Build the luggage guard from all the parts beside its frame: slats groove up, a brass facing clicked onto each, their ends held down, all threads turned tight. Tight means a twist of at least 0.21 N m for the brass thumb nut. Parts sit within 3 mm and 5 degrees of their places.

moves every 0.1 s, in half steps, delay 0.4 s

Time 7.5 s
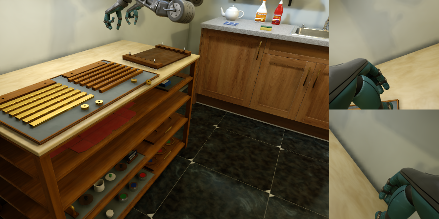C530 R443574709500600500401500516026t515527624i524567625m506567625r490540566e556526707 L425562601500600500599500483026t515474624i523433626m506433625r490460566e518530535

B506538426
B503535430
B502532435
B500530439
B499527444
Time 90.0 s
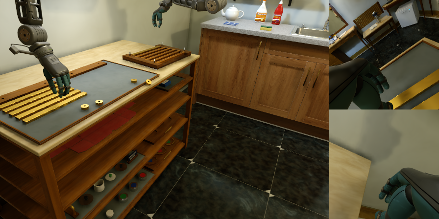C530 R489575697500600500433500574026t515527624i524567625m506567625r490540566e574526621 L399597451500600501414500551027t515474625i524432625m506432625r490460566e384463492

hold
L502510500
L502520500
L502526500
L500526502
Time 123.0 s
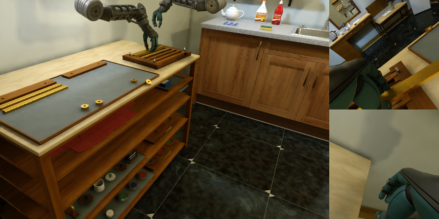C530 R489575697500600500433500574026t515527624i524567625m506567625r490540566e574526621 L481591601499600503418498557017t513470624i523439626m506438625r490457556e414531544

L516536522502500500500
L502528502t503484495i499508497
hold
hold
hold
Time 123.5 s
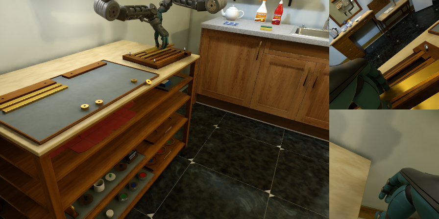C530 R489575697500600500433500574026t515527624i524567625m506567625r490540566e574526621 L496594621498600503418497557017t513470624i523439626m506438625r490457556e429534565

L500508498498498498500
L500518500497496496500
L500520500497498496500
L498518500
L500514500
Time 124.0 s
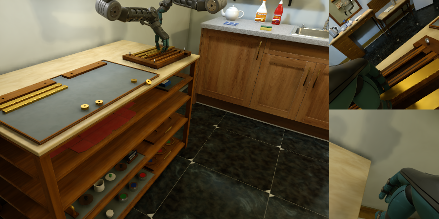C530 R489575697500600500433500574026t515527624i524567625m506567625r490540566e574526621 L496598622499600504418497557017t514470624i524438625m506438625r490457556e429534565

L500510500
L500504500t503485496
hold
hold
L500502500t502489497i499506498m500505498
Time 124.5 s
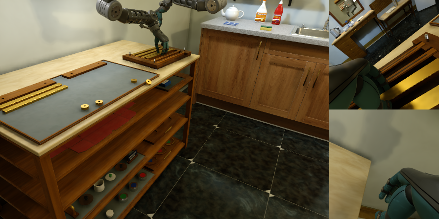C530 R489575697500600500433500574026t515527624i524567625m506567625r490540566e574526621 L496603622501600502417499556017t514470624i524438625m506438625r490457556e431534565

Lt501496499i500502499m500502499
Lt500501500i500499500m500499500
Lt500503500i500497500m500497500
Lt500503500i500497500m500496500
hold
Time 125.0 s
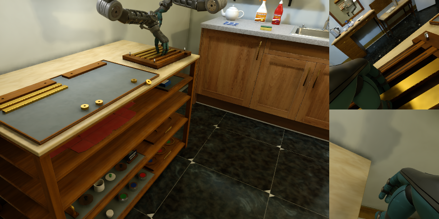C530 R489575697500600500433500574026t515527624i524567625m506567625r490540566e574526621 L496603622501600502417499556017t514470624i524438625m507438625r490457556e431534566

Li500498500m500499500r500501503
Lt501499500r500503506
L500498500t501499500r500503507
L500484500r500501506
L502474500r500500504
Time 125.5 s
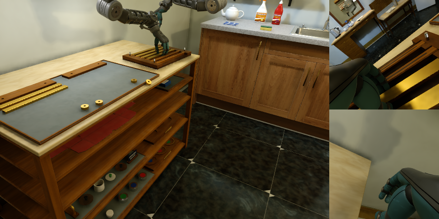C530 R489575697500600500433500574026t515527624i524567625m506567625r490540566e574526621 L496603622501600502417499556025t514474624i524435625m507433625r490457556e431534566

L520476501498504500500
L536490500496506501500
L535504501496506501500r500500501
L516518500
L504524499
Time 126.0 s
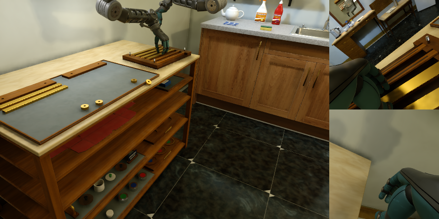C530 R489575697500600500433500574026t515527624i524567625m506567625r490540566e574526621 L496600621501600502417499556025t515473624i524434625m507434625r490459565e430534565

L502522498
L499524496
hold
Lt497500500
hold
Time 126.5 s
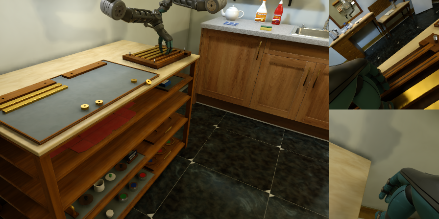C530 R489575697500600500433500574026t515527624i524567625m506567625r490540566e574526621 L502601622500600500419500559024t517473624i524434625m507434625r490459566e435533569

L499518492t496502501i500499500m500499500
L499500492t495502501
L494478489i500499500
L478452473
L458440454t501500500
L440460428e440502424
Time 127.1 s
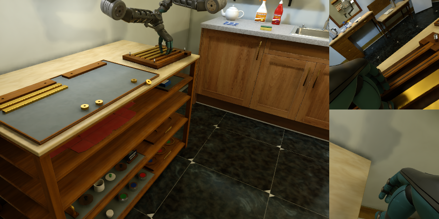C530 R489575697500600500433500574026t515527624i524567625m506567625r490540566e574526621 L502601622499600501419499559025t517473624i524433625m507433625r490459566e435533569

L430486414498498500500t502499500
L425500408498498500500
L423502409
L425502410
L425504410500498500500
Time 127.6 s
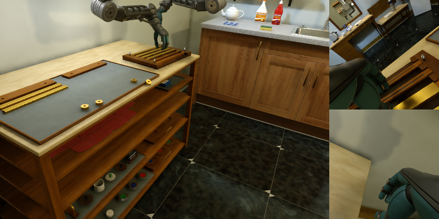C530 R489575697500600500433500574026t515527624i524567625m506567625r490540566e574526621 L493591611500600500419500559027t514475625i524433625m507433625r490459566e425534559

L425504410
L425502408498498500500
L425502408498498500500
L425502410
L425504410500498500500
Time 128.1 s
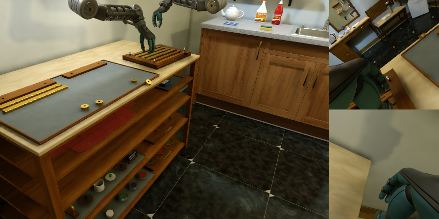C530 R489575697500600500433500574026t515527624i524567625m506567625r490540566e574526621 L474592587500600500418500557026t515474625i524433625m507433625r490459566e408528535

L425504410
L425502410
L425502410
L425502410500498500500
L425502408
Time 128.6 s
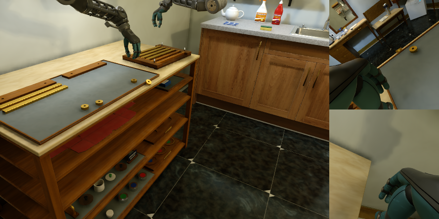C530 R489575697500600500433500574026t515527624i524567625m506567625r490540566e574526621 L454593564500600500417500556026t515474625i524433625m507433625r490459566e394511514

L425502408500498500500
L425502410
L425502410
L425502408500498500500
L427502408
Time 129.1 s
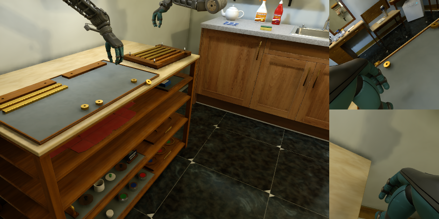C530 R489575697500600500433500574026t515527624i524567625m506567625r490540566e574526621 L435593540500600500417500555026t515474625i524433625m507433625r490459566e386488500

L425502410
L425502410498498500500
L425502410
L425502410500498500500
L427502410
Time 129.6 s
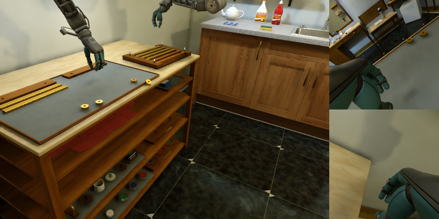C530 R489575697500600500433500574026t515527624i524567625m506567625r490540566e574526621 L416594517500600501416500554026t515474625i524433625m507433625r490459566e382469494

L425502408
L425502410
L425502410500498500500
L427502410
L430506412
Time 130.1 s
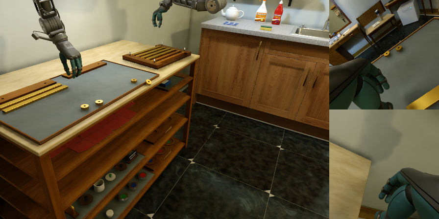C530 R489575697500600500433500574026t515527624i524567625m506567625r490540566e574526621 L396594494500600500415500553026t515474625i524433625m507433625r490459566e382460494

L435514419
L455528446
L478536473
L493528493
hold
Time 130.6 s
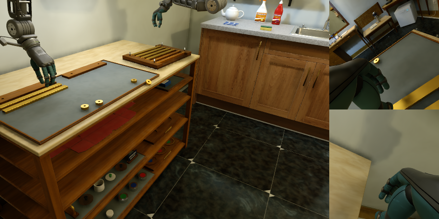C530 R489575697500600500433500574026t515527624i524567625m506567625r490540566e574526621 L377595470500600501414500552026t515474625i524433625m507433625r490459566e382462493

hold
L500500500
L500502500500498500500
L500510500498498500500
L500520498
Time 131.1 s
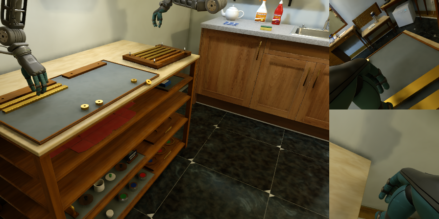C530 R489575697500600500433500574026t515527624i524567625m506567625r490540566e574526621 L373601465500600501414500552026t515474625i524433625m507433625r490459566e383471494

L502528500
L502528500
L500522500
L500516500
L500510500
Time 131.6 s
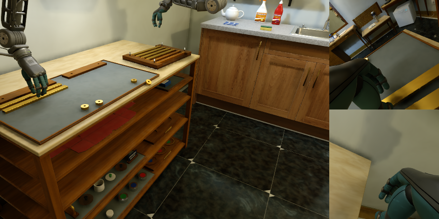C530 R489575697500600500433500574026t515527624i524567625m506567625r490540566e574526621 L372604465500600500414500551026t515474625i524433625m507433625r490459566e384473494

hold
Lt501501500
Lt502501500
Lt502495500i500505500m500504500
Lt501496500
Lt501496500i500505500m500505500
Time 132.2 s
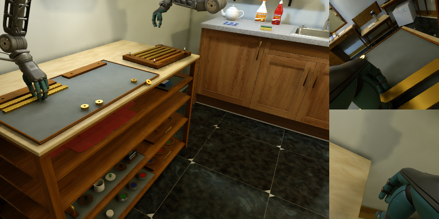C530 R489575697500600500433500574026t515527624i524567625m506567625r490540566e574526621 L372608465500600500414500551026t514473624i524433625m507433625r490459566e385479495

Lt501495500i500505500m500505500
Lt501499500i500501500m499500500
Lt502493498i499502499m500501499r500500499
Lt502488497i499505498m500503498r500500497
Lt503484496i499507498m500506498
L504502499t502485496r500500497
L504490499t502485496i499507498m499506498r500500497
L506472499
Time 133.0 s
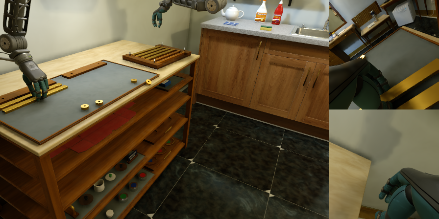C530 R489575697500600500433500574026t515527624i524567625m506567625r490540566e574526621 L372608465499600500414500551020t514472625i524438626m506437625r490459566e385478495

L505440503i499508498r500500497
L508418511
L530426536r500499497
L554452562
L571478582
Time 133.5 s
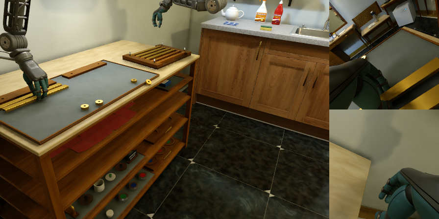C530 R489575697500600500433500574026t515527624i524567625m506567625r490540566e574526621 L373606465500600500414500551017t514470624i524438626m506438625r490459561e384476494

L574492586r500499498
L574498586502502500500
L574500586
L574500586
L576500587502500498500
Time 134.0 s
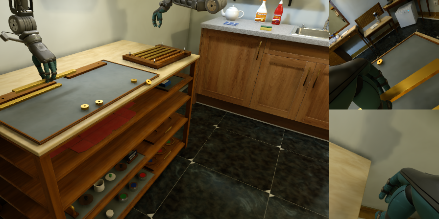C530 R489575697500600500433500574026t515527624i524567625m506567625r490540566e574526621 L382591476499600499414500551017t514470624i524438626m506438625r490458557e381456494

L576500585
L574500586
L574500586
L574500586
L574500586502502500500
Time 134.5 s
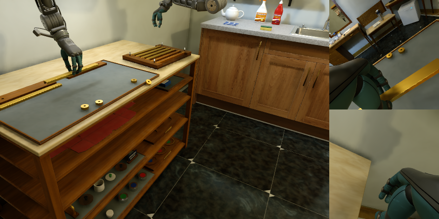C530 R489575697500600500433500574026t515527624i524567625m506567625r490540566e574526621 L402591498500600500415500552017t514470624i524438626m506438625r490458556e381457494

L574500586
L574500586
L574500588e511578519
L574500588
L574500586502502500500
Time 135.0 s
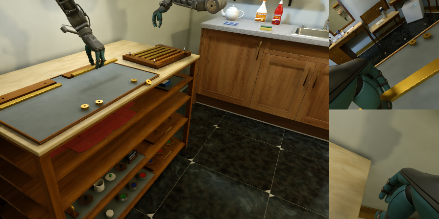C530 R489575697500600500433500574026t515527624i524567625m506567625r490540566e574526621 L421591520500600501415500553017t514470624i524438626m506438625r490458556e382468494

L576500583
L576500585
L576498587
L576498585
L574500586502502500500
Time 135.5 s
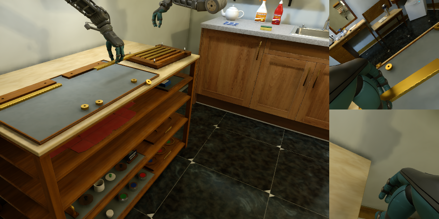C530 R489575697500600500433500574026t515527624i524567625m506567625r490540566e574526621 L440591543500600501416500554017t514470624i524438626m506438625r490458556e386488499

L574500586
L574498586
L574498586
L574500586
L576500585
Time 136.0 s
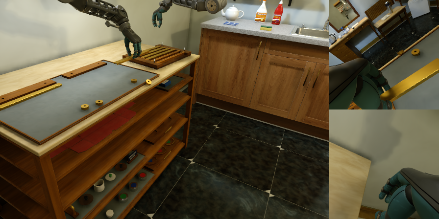C530 R489575697500600500433500574026t515527624i524567625m506567625r490540566e574526621 L460591565500600502416499554017t514470624i524438626m506438625r490458556e396512511

L576498585502502500500
L574498586
L574498586
L574500584
L571506582
